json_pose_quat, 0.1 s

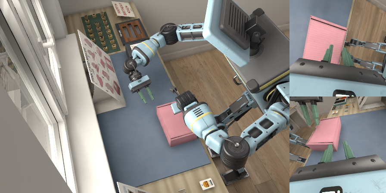R 558 -136 105, -22 87 -44, 97 24 -1, 34. L 424 -12 126, -14 -42 -90, -99 -2 16, 30. Base. Camera 812 767 1326, -15 -60 -79, -95 30 -4
{"right": {"position": [0.558, -0.136, 0.105], "rotation": [0.420, -0.525, -0.667, -0.320], "gripper": 0.034}, "left": {"position": [0.424, -0.012, 0.126], "rotation": [0.204, 0.707, -0.670, 0.096], "gripper": 0.030}, "base": [0.000, 0.000, 0.000]}

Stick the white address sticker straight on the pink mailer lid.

{"right": {"position": [0.546, -0.185, 0.132], "rotation": [0.444, -0.574, -0.608, -0.322]}, "left": {"position": [0.451, 0.013, 0.141], "rotation": [0.173, 0.706, -0.678, 0.115]}}
